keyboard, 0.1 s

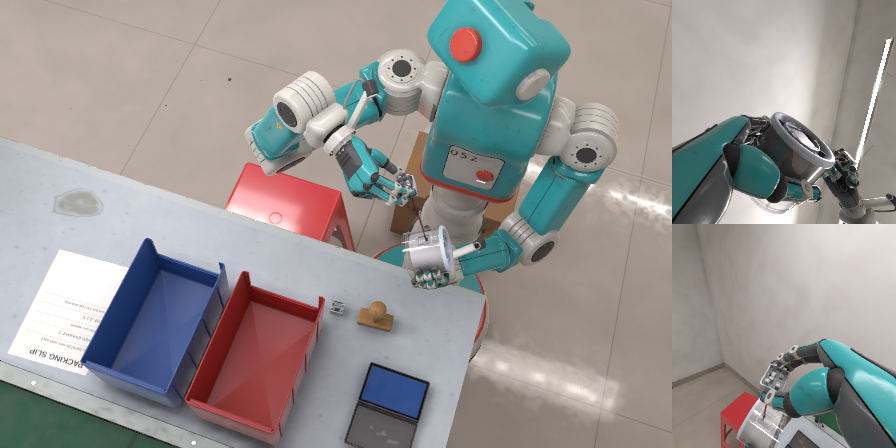R 106 754 438, 86 48 -16, -3 -27 -96, 19, tips 8 15 83, 16 43 84, 4 43 84, -6 28 37, -14 27 34. L 154 878 410, -35 -91 24, 2 25 97, 59, tips 9 3 82, 14 -67 82, 2 -65 84, -8 -66 81, -19 -69 67. Camera 1228, 2 89 45, 100 -3 0

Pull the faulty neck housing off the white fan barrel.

R> a1 r2 w1 x15 thumb 1 0 1 L> x15
